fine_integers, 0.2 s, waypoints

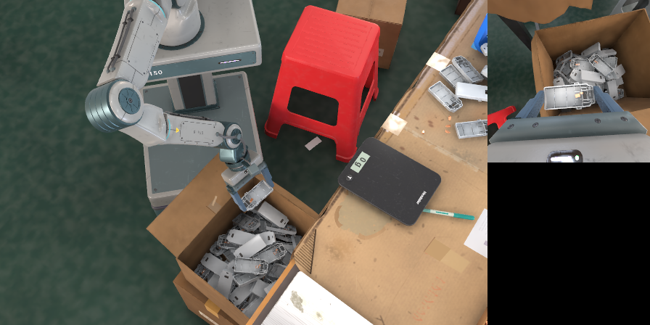R 465 149 634, 42 27 -87, 56 -83 1, 95. Camera 1111 80 2102, -46 3 -89, 15 99 -5
46494,14917,63415,-27781,-8490,-7487,9514

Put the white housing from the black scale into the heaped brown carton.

50197,14265,61304,-27717,-8516,-7469,9042
